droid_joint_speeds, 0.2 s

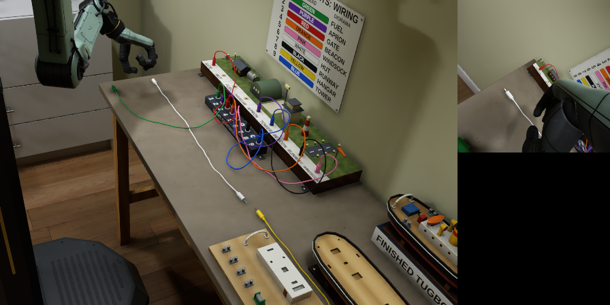R joints -62 -5 104 -40 -84 48, 377 283 89, 8 -25 -97, 99 15 4, 10, tips 22 36 129, 23 77 130, 8 52 89, -13 48 79. Torso joints 792. Base. Camera -91 -1141 916, 41 69 -60, 89 -44 10

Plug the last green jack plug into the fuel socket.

[-0.42, -0.19, 0.01, 0.12, 0.09, 1.05, 0.91, 0.000, 0.000, 0.000, 0.000, 0.000, 0.000, 0.000, 0.000, 0.000, 0.000, 0.000, 0.000, 0.000, 0.000, 0.000, 0.00]
